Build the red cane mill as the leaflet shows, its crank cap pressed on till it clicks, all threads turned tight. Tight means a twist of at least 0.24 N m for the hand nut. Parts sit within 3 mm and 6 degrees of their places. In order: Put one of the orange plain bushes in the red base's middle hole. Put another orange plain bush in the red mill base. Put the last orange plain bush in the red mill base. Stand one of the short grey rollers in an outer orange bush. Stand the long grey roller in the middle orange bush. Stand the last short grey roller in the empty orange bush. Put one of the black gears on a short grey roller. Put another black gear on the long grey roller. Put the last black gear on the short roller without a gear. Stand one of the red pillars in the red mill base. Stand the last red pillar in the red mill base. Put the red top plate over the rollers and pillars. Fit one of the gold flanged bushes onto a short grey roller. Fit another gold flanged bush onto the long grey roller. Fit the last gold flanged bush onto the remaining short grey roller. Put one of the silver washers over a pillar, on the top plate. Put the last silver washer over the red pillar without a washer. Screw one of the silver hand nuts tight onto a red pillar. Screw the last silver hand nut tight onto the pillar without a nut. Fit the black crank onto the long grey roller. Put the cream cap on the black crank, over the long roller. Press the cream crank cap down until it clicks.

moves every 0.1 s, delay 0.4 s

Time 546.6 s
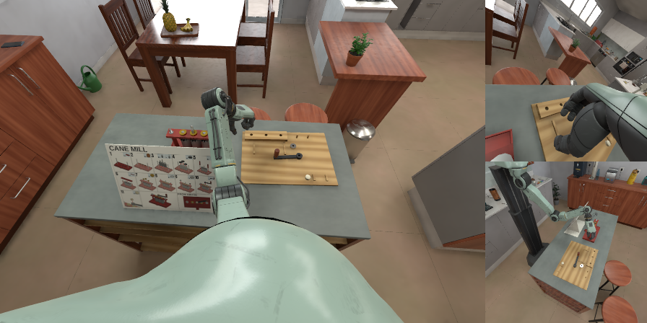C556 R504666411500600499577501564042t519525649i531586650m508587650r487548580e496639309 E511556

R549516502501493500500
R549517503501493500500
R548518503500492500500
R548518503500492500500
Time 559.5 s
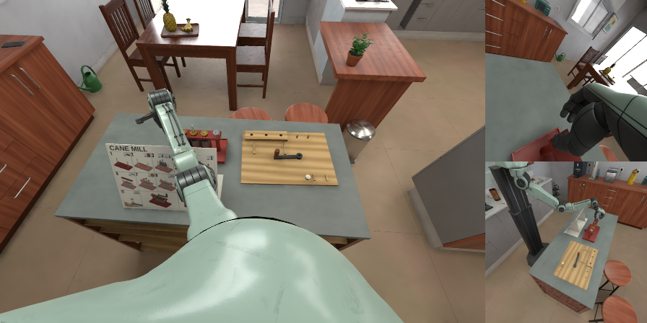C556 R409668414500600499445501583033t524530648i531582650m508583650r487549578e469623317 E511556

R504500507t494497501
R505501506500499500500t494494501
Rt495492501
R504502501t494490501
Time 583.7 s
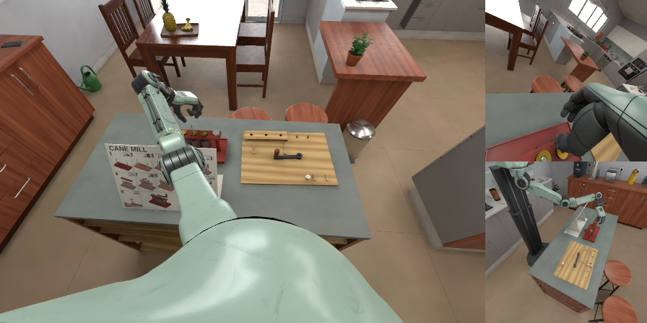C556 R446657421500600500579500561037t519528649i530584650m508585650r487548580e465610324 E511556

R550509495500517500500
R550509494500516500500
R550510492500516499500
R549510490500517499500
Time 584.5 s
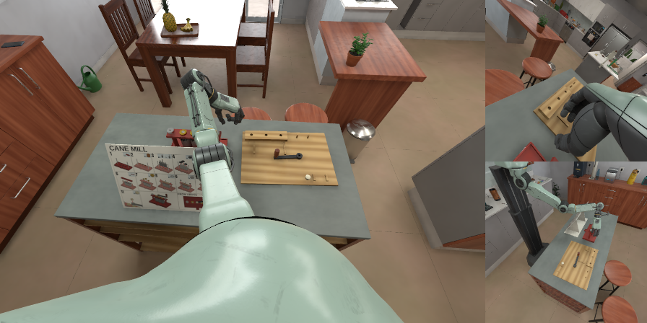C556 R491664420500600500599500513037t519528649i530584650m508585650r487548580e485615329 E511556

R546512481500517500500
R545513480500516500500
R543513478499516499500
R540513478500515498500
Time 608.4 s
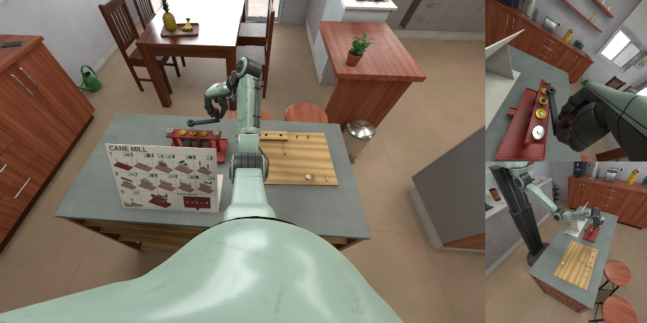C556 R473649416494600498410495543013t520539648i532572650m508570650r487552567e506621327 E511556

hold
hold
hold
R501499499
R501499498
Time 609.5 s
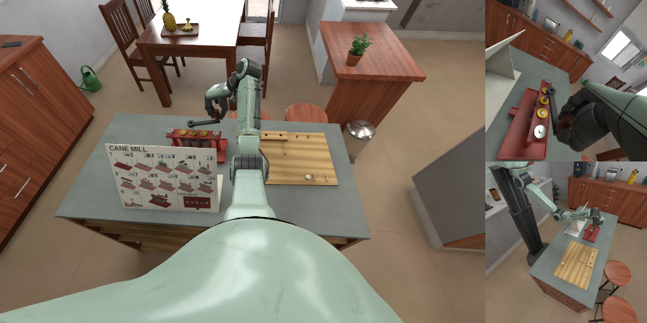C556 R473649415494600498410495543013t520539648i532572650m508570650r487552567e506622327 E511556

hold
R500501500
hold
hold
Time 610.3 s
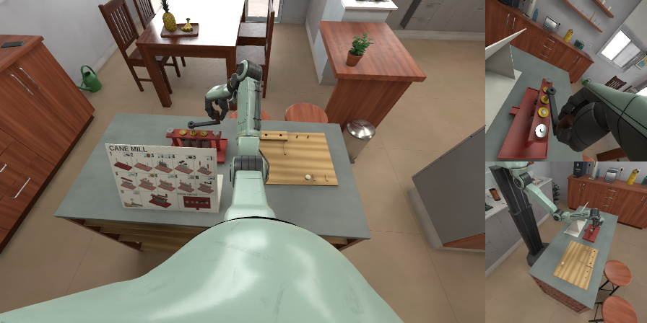C556 R473650415494600498410495543013t520539648i532572650m508570650r487552567e506622326 E511556

R501501501
R500501500
R500501500
R499500500500499500500
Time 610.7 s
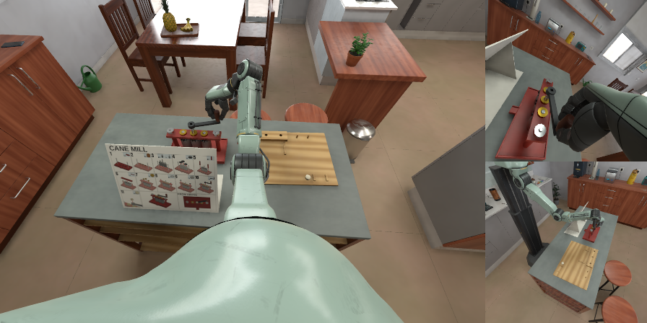C556 R473651416493600498408495539013t520539648i532572650m508570650r487552567e507621327 E511556

R499499501500498500500
R500499500
R501499497500502501500
R502499496500503501500
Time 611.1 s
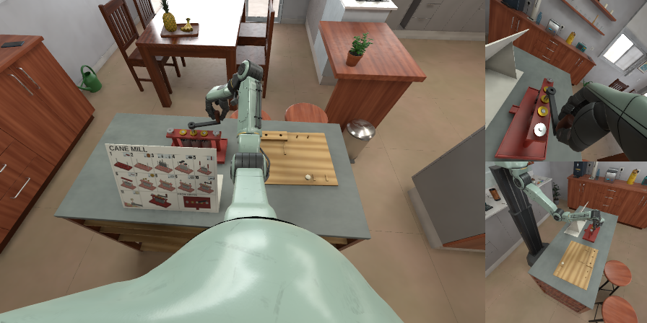C556 R473652416493600498408495539013t520539648i532572650m508570650r487552567e507620328 E511556

R501499497500502500500
R500499500
R499500502500499501500
R500501502
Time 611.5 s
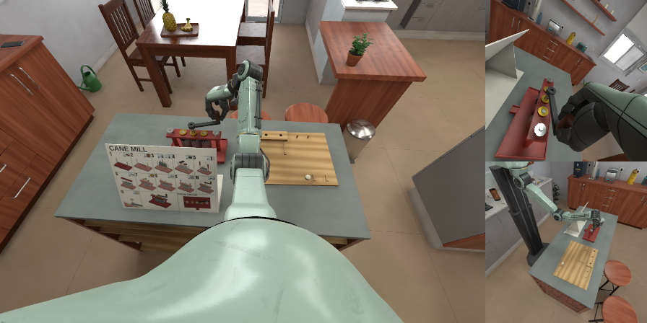C556 R473652415493600499408494540013t520539648i532572650m508570650r487552567e507622327 E511556

R500502500500499500500
R500501499
hold
hold
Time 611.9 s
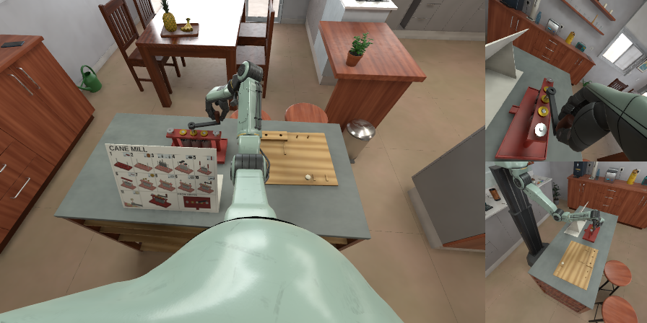C556 R473652416493600498408494540013t520539648i532572650m508570650r487552567e507621327 E511556

hold
R500499500501500500500
R500500500t505525491i495482493
R500505500
R501508500500500500500
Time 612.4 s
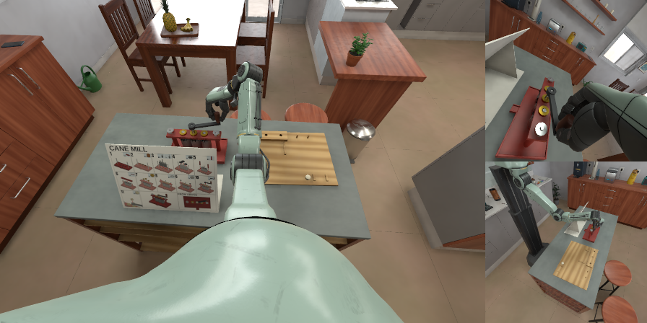C556 R473653416493600499408494539013t520539648i532572650m508570650r487552567e507621327 E511556

R501507500
R500503500
R500501500
hold
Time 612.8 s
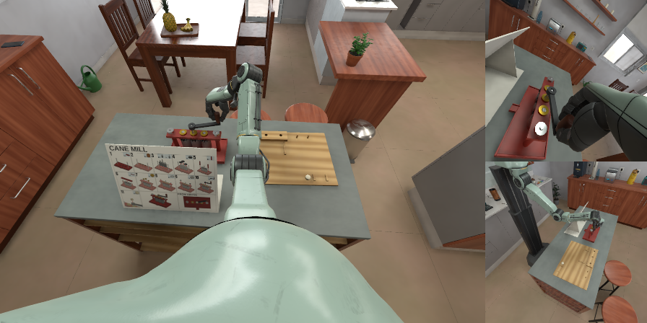C556 R473655416494600499408494539013t520539648i530573650m508570650r487552567e507622326 E511556

hold
hold
R500500500500500499500t502513496i499491497m500496498
Rt501500500i500499500m500499500
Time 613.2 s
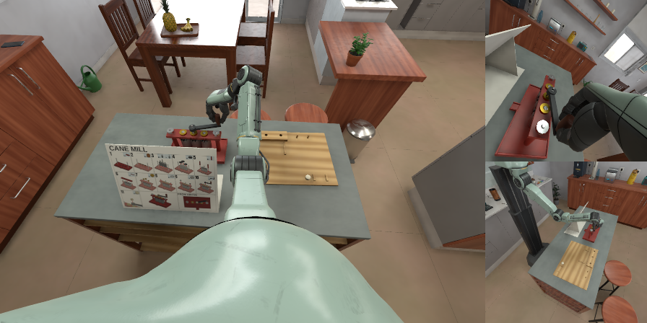C556 R473656416494600499408495539013t520539648i530573650m508570650r487552567e507622326 E511556

Rt500499500i500501500m500501500
hold
Rt500500499i499501500m500501500
Rm500501500
Rt500497500i500505500m500506500r500500501
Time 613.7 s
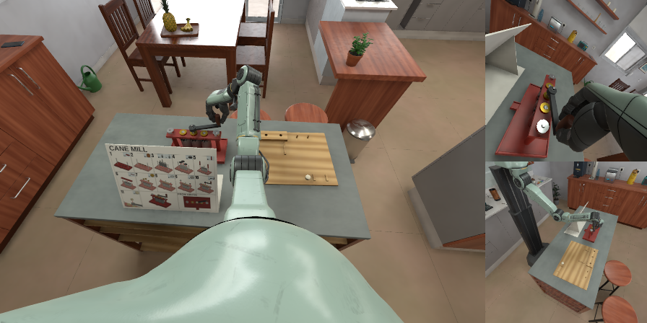C556 R473656416495600499408495539016t521537649i531574650m508570650r487552567e506622326 E511556

Rt500493500i500508499m500513499r500498506
Rt499492501i501506500m500510500r500497508
Rt499496500m500505500r500497508
Rt500501500r500499506
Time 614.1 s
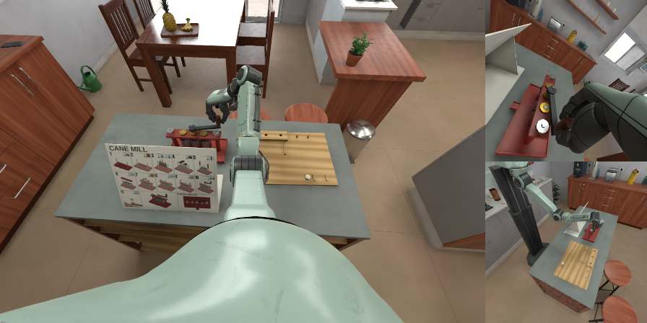C556 R473656416495600499408495539020t520535648i530575650m508572650r487552567e506622326 E511556

Rt500502500m500499500r500500504
hold
Rr500500501
Rr500500501
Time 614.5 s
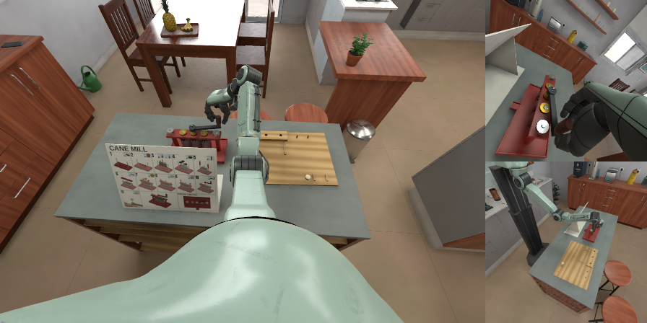C556 R473656416495600499408495539035t520528649i531582650m508583650r487548576e506622326 E511556

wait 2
R500494500t500499500i500501500m500502500
R500487500
R500478500
R502472499
R508475496
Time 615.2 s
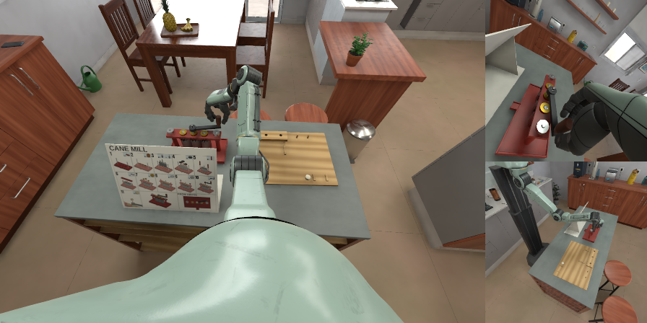C556 R473656416495600499408495539033t520530649i531582650m508582650r487548580e506622326 E511556

R516485492500502500500
R527497487500505500500
R537505483500509500500
R543511481500511500500
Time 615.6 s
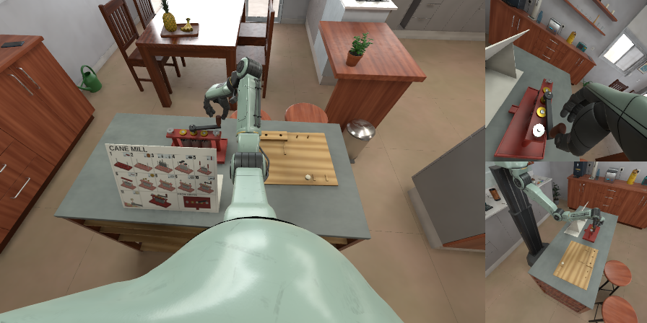C556 R474647416495600500408495539035t520529649i531583650m508584650r487548580e506620328 E511556

R544514480499511499500
R544516479499511499500
R543517479499511499500
R543518480499512499500
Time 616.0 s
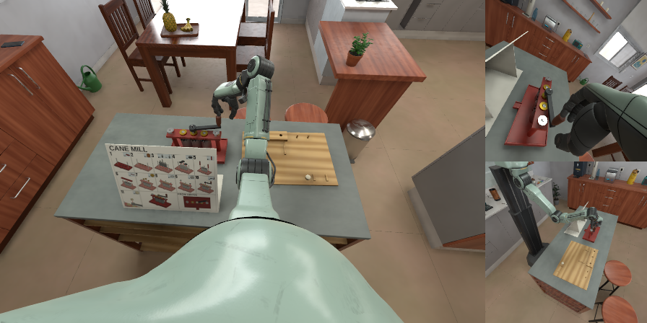C556 R488645410495600501413495548036t520529649i531583650m508584650r487548580e514628321 E511556

R543519480499512499500
R542520480499511499500
R542520480499511499500
R542520481500511499500
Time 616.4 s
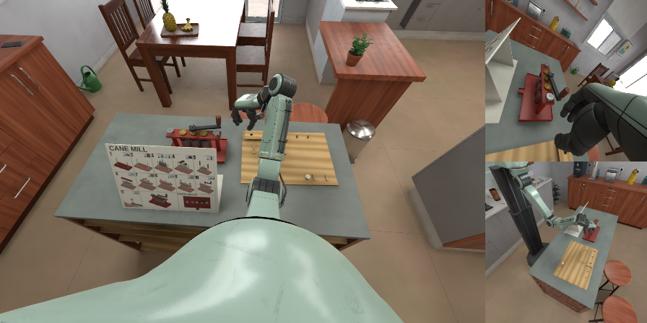C556 R507652401496600501422496563036t520529649i531583650m508584650r487548580e521638310 E511556

R542520481500511499500
R542521480499512498500
R542521481499512498500
R542521481499511499500
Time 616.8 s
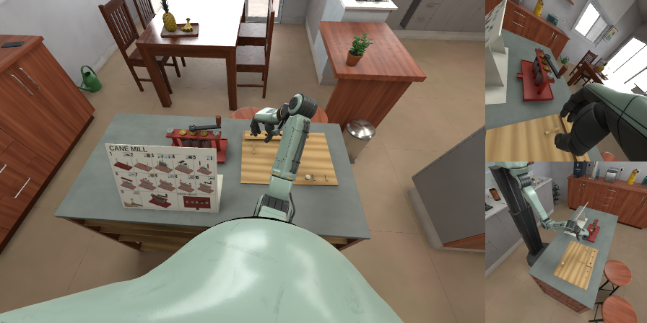C556 R524660393497600501433497574036t520529649i531583650m508584650r487548580e525643301 E511556

R542522481499511499500
R541523481499512499500
R540523481500512499500
R540523481500511499500
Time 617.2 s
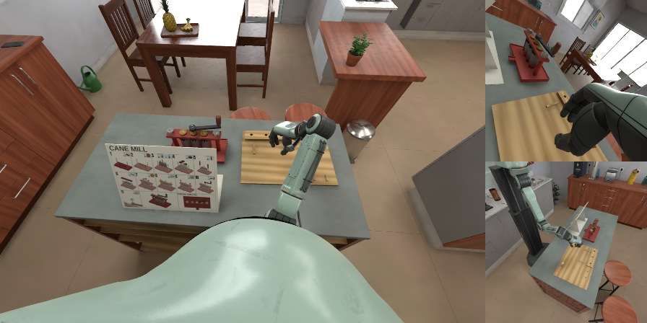C556 R546670384498600501450498586036t520529649i531583650m508584650r487548580e530649289 E511556

R539524481499511499500
R535524484499508499500
R529522487500504499500
R517517492500502499500
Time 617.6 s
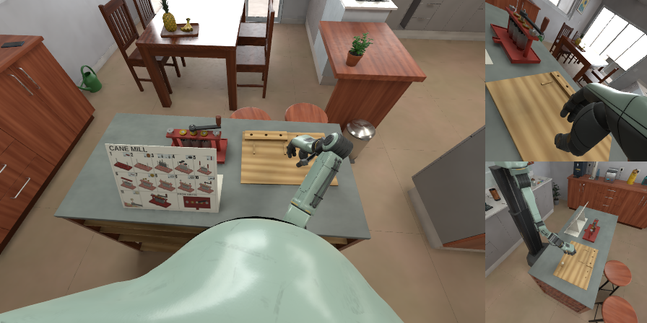C556 R564681376499600501466499594036t520529649i531583650m508584650r487548580e533651282 E511556

R506512497
R501506500
hold
R499500500500500499500
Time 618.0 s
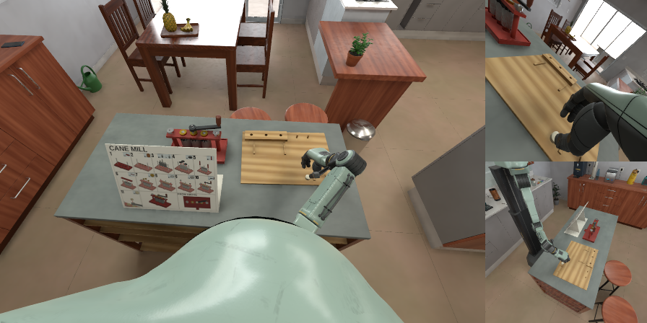C556 R578690370499600500475500597036t520529649i531583650m508584650r487548580e535652279 E511556

R500500500
hold
hold
R499505501
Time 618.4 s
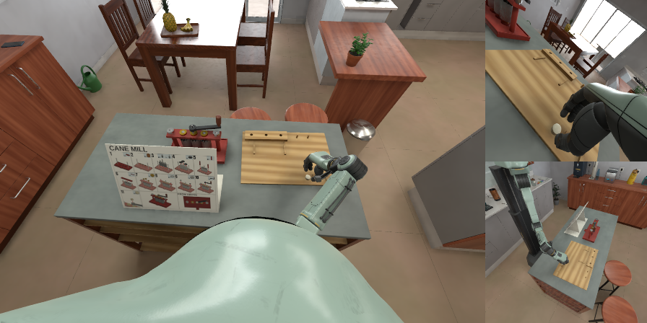C556 R580693369500600500476500597036t520529649i531583650m508584650r487548580e536652278 E511556

R499511502
R499515501
R499516501
R500514500
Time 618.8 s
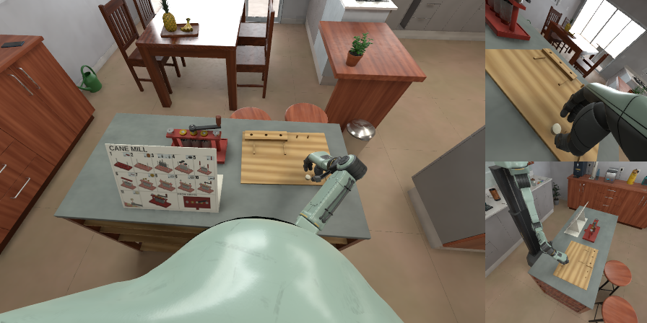C556 R580694369500600500476500597036t520529649i531583650m508584650r487548580e535652278 E511556

R500510500
R500505500
Ri500501500
hold
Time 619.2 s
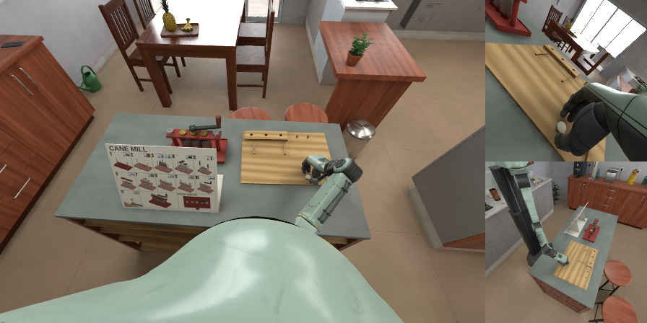C556 R579701370500600500476500597036t520529649i531583650m508584650r487548580e535652278 E511556

hold
Rt500504500i500496500m500496500
Rt500505500i500495500m500495500
Ri500494500m500495500
Rt500506500i500494500m500495500
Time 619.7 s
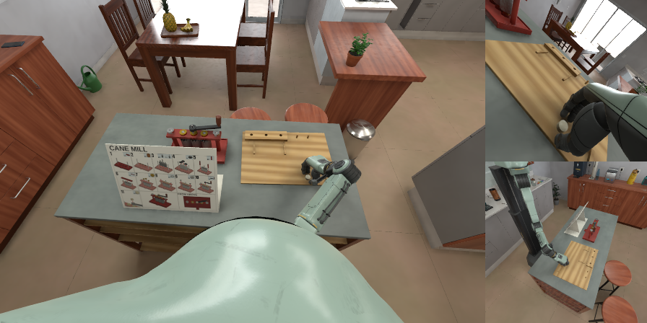C556 R580702370500600500476500597036t520529649i531583650m508584650r487548580e535652278 E511556

Rt500506500i500494500m500495500
Rt500506500i500494500m500495500
Rt500507499i500494500m500495500
Rt500508499i500494500m500495500
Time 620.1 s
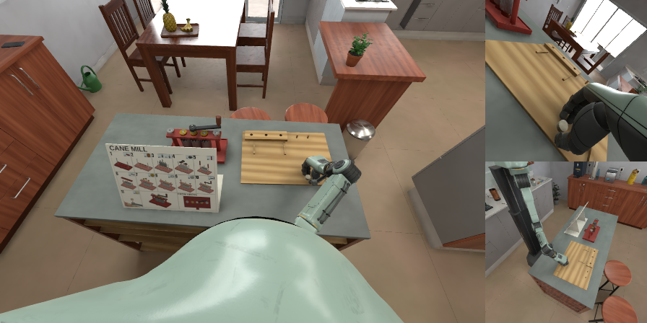C556 R580702370501600500476500597027t520531649i531577650m508578650r487548580e535652278 E511556

Rt500503500i500499500m500495500
Rt500503499i500497499m500499499
Rt502517495i498491497m500494497r500500498
Rt503532488i497483493m499487493r500500496
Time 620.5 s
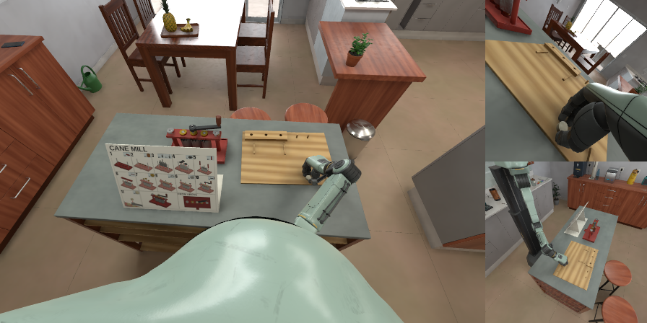C556 R580701370501600500476500597017t519535649i531571651m508571650r487548580e535652278 E511556

Rt505542482i496478491m499482491
Rt505540483r500500496
Rr500500497
Ri493481492m499481491r500500497
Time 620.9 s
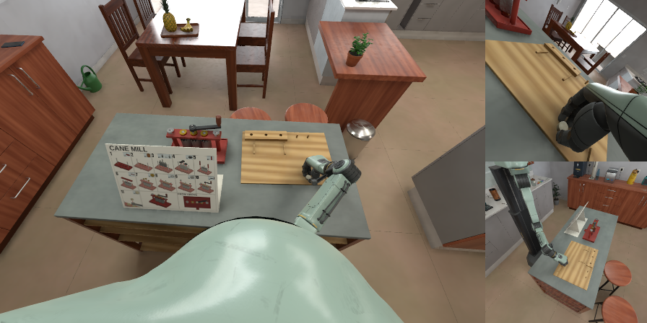C556 R580702370500600500476500597014t519537649i531570650m508570650r487548578e535652278 E511556

Rt507538483m499481490r500501497
hold
Rt508539483i495480491r500501497
R499500499
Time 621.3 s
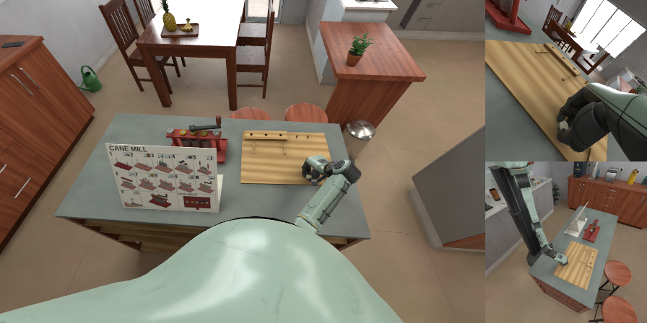C556 R580702370500600500476500597012t518538648i533567650m508570650r487548573e535653278 E511556

R498495500r500501497
R493487502
R484478505500501500500
R473474508500502500500t508537485i496481492m496482491r499501499
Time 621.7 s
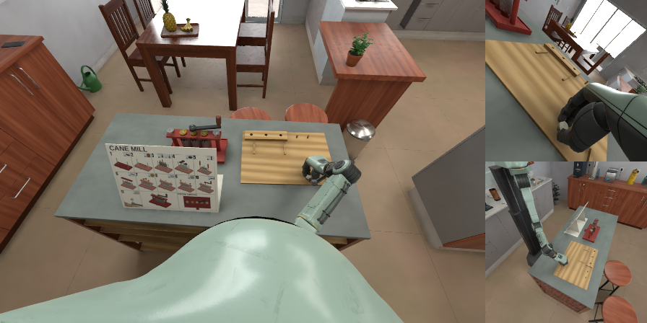C556 R579702370500600500476500597013t518537649i531569650m510570650r487550570e535653278 E511556

R464472511500502500500t507531489i497484494m497485493
R458472513500503500500t507534486i496482492m498484492
R456473514500503500500t506538484i495480491m500484491
R456473514500503501500t506539483i495479491m499483491
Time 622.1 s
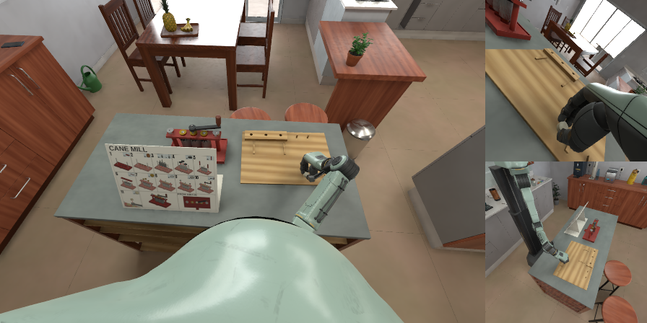C556 R572693372500600500478500597013t519537649i531569650m509570650r486551568e531654277 E511556

R456475514500503501500
R456476514499502500500
R455476514500502500500m499482491
R454477514500503501500
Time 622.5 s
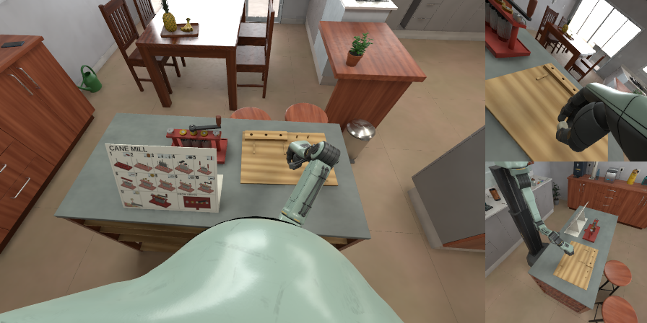C556 R553681377501600501482500598012t521538649i532569650m508570649r486551567e524655278 E511556

R454478514500503501500
R454478514500503500500
R454478514500503500500
R454479514500502501500
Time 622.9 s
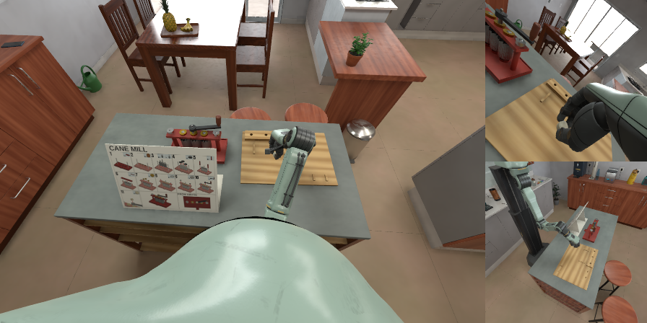C556 R535671382501600500486500599012t521538648i534569650m509570649r486551567e520655281 E511556

R454479515500502501500
R453480515500503501500
R453481515501503500500t504538483i493478490
R453482514501503500500
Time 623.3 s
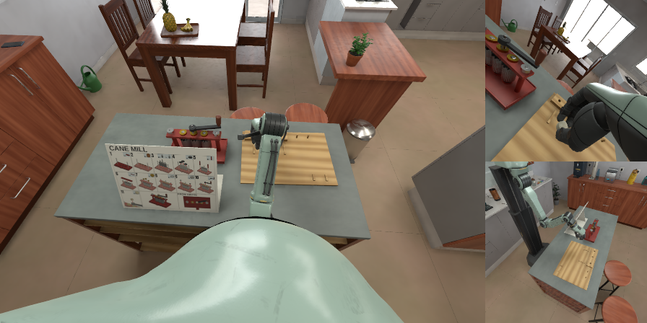C556 R512660389501600500491500600012t521538648i534569650m509570650r486551567e511652289 E511556

R452482514500503500500
R452483515500503500500
R452484515500502501500
R452486514500502501500
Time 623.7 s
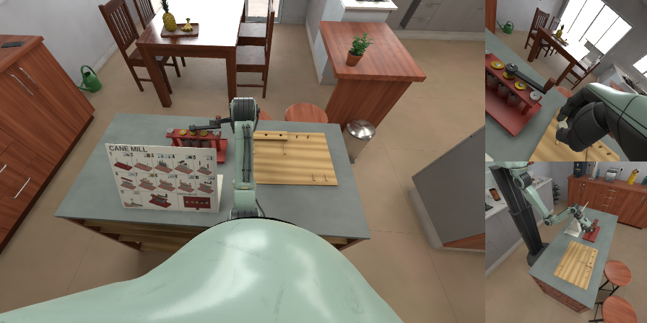C556 R491652395501600500496500600012t521538648i534569650m509570650r486551567e502648298 E511556

R451487515501503500500
R451490515501503500500
R451494514501502500500
R458501513501502500500
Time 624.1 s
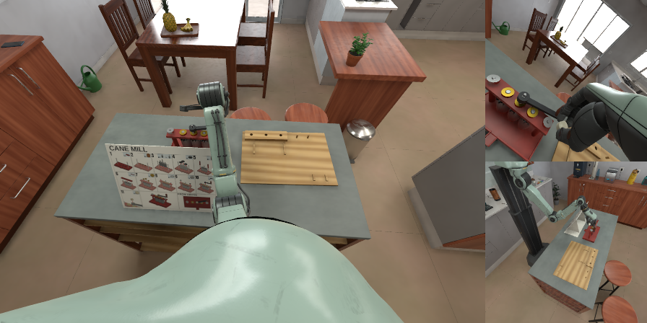C556 R472645401500600500500500600012t521538648i534569650m509570650r486551567e493642304 E511556

R469510510
R481515506
R493514502500500501500
R500510500
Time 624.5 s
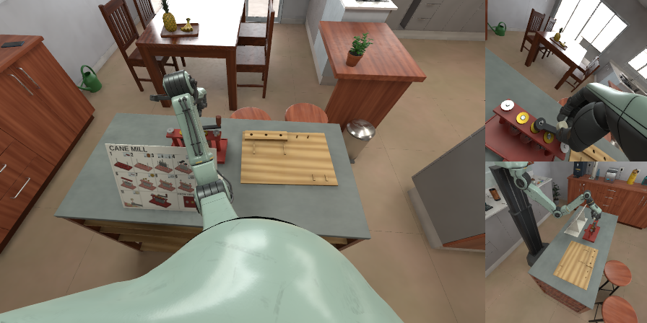C556 R448642408501600500505500600012t521538648i534569650m509570650r486551567e479633311 E511556

R502506500
R501503500
hold
hold
